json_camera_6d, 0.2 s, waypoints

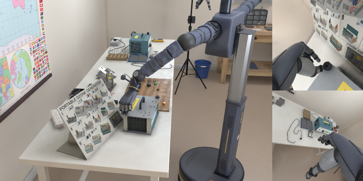R 562 -691 2345, 0 91 42, -83 -24 51, 96, tips 15 -12 123, 21 106 124, 4 106 125, -13 107 122, -28 104 102. L -59 127 1563, 1 91 41, 62 -32 72, 3, tips 16 -34 125, 16 -59 125, 6 -43 74, -10 -40 66, -21 -39 59. Base. Camera 909, 0 -91 -42
{"right": {"position": [0.562, -0.691, 2.345], "rotation": [-0.563, 0.351, -0.748, -0.826, -0.235, 0.512], "gripper": 0.096, "thumb": [0.015, -0.012, 0.123], "index": [0.021, 0.106, 0.124], "middle": [0.004, 0.106, 0.125], "ring": [-0.013, 0.107, 0.122], "little": [-0.028, 0.104, 0.102]}, "left": {"position": [-0.059, 0.127, 1.563], "rotation": [-0.787, -0.247, 0.566, 0.617, -0.325, 0.717], "gripper": 0.003, "thumb": [0.016, -0.034, 0.125], "index": [0.016, -0.059, 0.125], "middle": [0.006, -0.043, 0.074], "ring": [-0.010, -0.040, 0.066], "little": [-0.021, -0.039, 0.059]}, "base": [0.000, 0.000, 0.000]}

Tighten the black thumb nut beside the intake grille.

{"right": {"position": [0.562, -0.691, 2.347], "rotation": [-0.563, 0.350, -0.749, -0.826, -0.235, 0.512], "gripper": 0.096, "thumb": [0.015, -0.012, 0.123], "index": [0.021, 0.106, 0.124], "middle": [0.004, 0.106, 0.125], "ring": [-0.013, 0.107, 0.122], "little": [-0.028, 0.104, 0.102]}, "left": {"position": [-0.059, 0.126, 1.569], "rotation": [-0.786, -0.251, 0.565, 0.619, -0.329, 0.713], "gripper": 0.015, "thumb": [0.018, -0.022, 0.127], "index": [0.016, -0.059, 0.125], "middle": [0.006, -0.043, 0.074], "ring": [-0.010, -0.041, 0.066], "little": [-0.021, -0.039, 0.059]}, "base": [0.000, 0.000, 0.000]}
